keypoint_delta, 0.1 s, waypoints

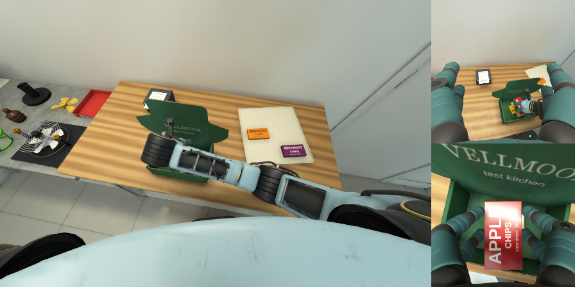R -136 522 280, -1 87 50, 100 0 3, 48, tips 19 -32 131, 19 32 131, -19 33 131, -19 -33 131. L -346 85 218, 40 39 83, 92 -13 -38, 112, tips 19 66 131, 19 -66 131, -19 -66 131, -19 66 131. Base. Head -5 60. Camera 647, 0 87 49, 100 0 0

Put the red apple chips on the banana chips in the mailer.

R500500500495500499504501499t500500501i500500500m500487498r500515497 L500500500i500500500m500500500r500500500 B500500500 E502499
